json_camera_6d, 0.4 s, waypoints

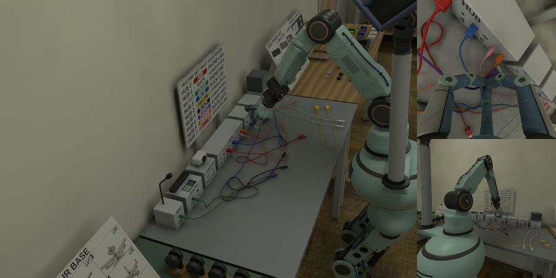R 218 -66 1999, -29 61 74, 23 -70 67, 1, tips 0 -9 133, 5 3 130, -8 6 133. Base. Camera 1977, -9 -83 -55
{"arm": {"position": [0.218, -0.066, 1.999], "rotation": [-0.927, -0.370, -0.063, 0.234, -0.700, 0.675], "gripper": 0.001, "thumb": [0.000, -0.009, 0.133], "index": [0.005, 0.003, 0.130], "middle": [-0.008, 0.006, 0.133]}, "base": [0.000, 0.000, 0.000]}

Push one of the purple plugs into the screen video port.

{"arm": {"position": [0.248, -0.085, 2.087], "rotation": [-0.922, -0.338, -0.187, 0.137, -0.739, 0.660], "gripper": 0.000, "thumb": [0.000, -0.001, 0.127], "index": [-0.002, -0.001, 0.125], "middle": [0.003, -0.002, 0.124]}, "base": [0.000, 0.000, 0.000]}
